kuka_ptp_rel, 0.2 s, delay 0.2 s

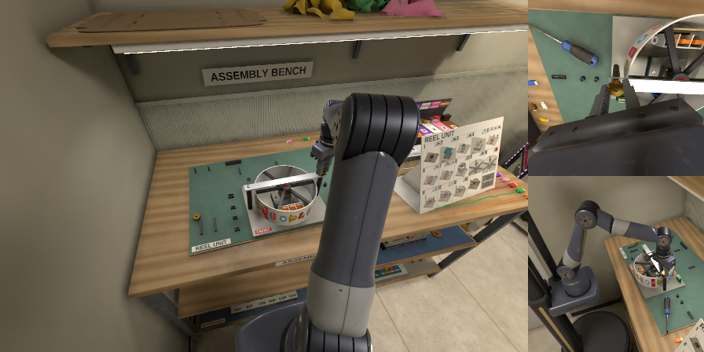R joints 25 38 70 0 72 136, 524 -215 162, 0 0 -100, -34 94 0, 26. Torso joints 519. Base. Camera 21 132 688, 69 -18 -70, -25 -97 0

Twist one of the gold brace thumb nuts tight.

PTP_REL {A1 -0.05, A2 0.17, A3 -0.26, A4 -0.04, A5 0.14, A6 5.81}
GRIP(41.0)
